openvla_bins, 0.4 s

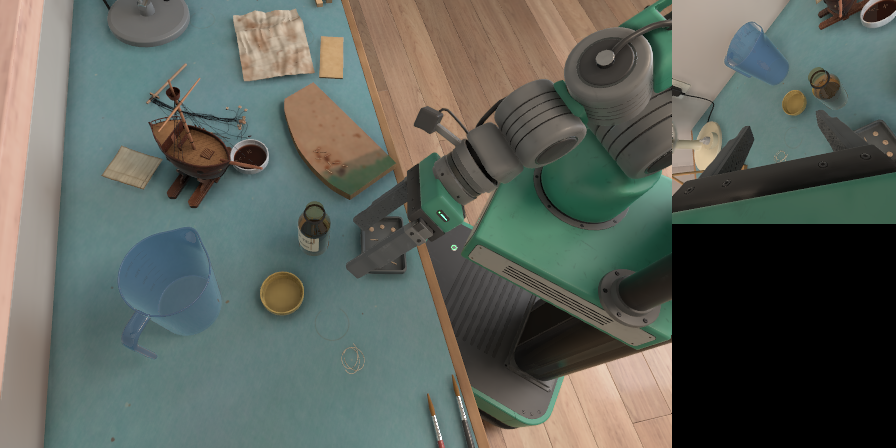R 35 25 628, -72 51 47, 12 -58 81, 93. Camera 726, 5 -45 -89

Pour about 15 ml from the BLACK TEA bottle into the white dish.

111 103 173 201 111 121 209
